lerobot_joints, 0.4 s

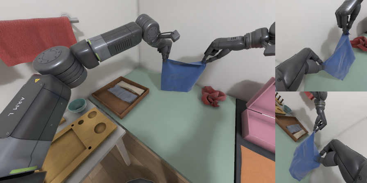R joints 104 38 -61 52 115 -72 -59, 689 -228 1057, 34 27 -90, 29 88 37, 0, tips 14 40 125, 17 54 126, 7 45 62, -10 43 56, -22 42 51. L joints 118 14 -89 64 84 -53 25, 692 -29 1053, 22 -16 -96, -83 49 -27, 0, tips 13 -41 126, 16 -54 126, 7 -45 63, -10 -43 56, -22 -42 51. Torso joints 175. Base. Head 12 32. Camera 172 17 1263, 73 17 -66, 20 -98 -4
{"right_j1.pos": 104.0, "right_j2.pos": 37.8, "right_j3.pos": -61.5, "right_j4.pos": 52.2, "right_j5.pos": 114.8, "right_j6.pos": -72.2, "right_j7.pos": -59.4, "right_grip.pos": 0, "right_thumb_x.pos": 14.0, "right_thumb_y.pos": 40.0, "right_thumb_z.pos": 124.9, "right_index_x.pos": 16.8, "right_index_y.pos": 54.0, "right_index_z.pos": 126.2, "right_middle_x.pos": 6.5, "right_middle_y.pos": 44.7, "right_middle_z.pos": 62.5, "right_ring_x.pos": -10.1, "right_ring_y.pos": 43.3, "right_ring_z.pos": 55.7, "right_little_x.pos": -21.8, "right_little_y.pos": 41.6, "right_little_z.pos": 50.8, "left_j1.pos": 117.7, "left_j2.pos": 14.2, "left_j3.pos": -88.5, "left_j4.pos": 63.8, "left_j5.pos": 83.6, "left_j6.pos": -52.9, "left_j7.pos": 25.3, "left_grip.pos": 0, "left_thumb_x.pos": 13.3, "left_thumb_y.pos": -41.1, "left_thumb_z.pos": 125.6, "left_index_x.pos": 16.4, "left_index_y.pos": -54.4, "left_index_z.pos": 126.4, "left_middle_x.pos": 6.5, "left_middle_y.pos": -44.8, "left_middle_z.pos": 62.8, "left_ring_x.pos": -10.0, "left_ring_y.pos": -42.8, "left_ring_z.pos": 56.0, "left_little_x.pos": -21.9, "left_little_y.pos": -41.7, "left_little_z.pos": 50.8, "t1.pos": 174.8, "forward.pos": 0.0, "left.pos": 0.0, "turn_left.pos": 0.0, "pan.pos": 11.6, "tilt.pos": 31.5}

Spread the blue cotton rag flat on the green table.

{"right_j1.pos": 104.5, "right_j2.pos": 36.2, "right_j3.pos": -61.1, "right_j4.pos": 48.5, "right_j5.pos": 115.4, "right_j6.pos": -75.1, "right_j7.pos": -63.3, "right_grip.pos": 0, "right_thumb_x.pos": 16.4, "right_thumb_y.pos": 53.2, "right_thumb_z.pos": 120.4, "right_index_x.pos": 18.8, "right_index_y.pos": 40.1, "right_index_z.pos": 121.1, "right_middle_x.pos": 6.5, "right_middle_y.pos": 44.7, "right_middle_z.pos": 62.4, "right_ring_x.pos": -10.1, "right_ring_y.pos": 42.9, "right_ring_z.pos": 55.7, "right_little_x.pos": -21.2, "right_little_y.pos": 41.1, "right_little_z.pos": 51.2, "left_j1.pos": 117.7, "left_j2.pos": 13.2, "left_j3.pos": -87.7, "left_j4.pos": 61.5, "left_j5.pos": 85.1, "left_j6.pos": -53.5, "left_j7.pos": 21.4, "left_grip.pos": 0, "left_thumb_x.pos": 17.7, "left_thumb_y.pos": -68.2, "left_thumb_z.pos": 114.8, "left_index_x.pos": 21.2, "left_index_y.pos": -27.5, "left_index_z.pos": 114.0, "left_middle_x.pos": 6.5, "left_middle_y.pos": -44.8, "left_middle_z.pos": 62.7, "left_ring_x.pos": -10.4, "left_ring_y.pos": -42.4, "left_ring_z.pos": 56.0, "left_little_x.pos": -21.4, "left_little_y.pos": -41.5, "left_little_z.pos": 51.0, "t1.pos": 174.8, "forward.pos": 0.1, "left.pos": 0.1, "turn_left.pos": 0.0, "pan.pos": 11.6, "tilt.pos": 31.5}
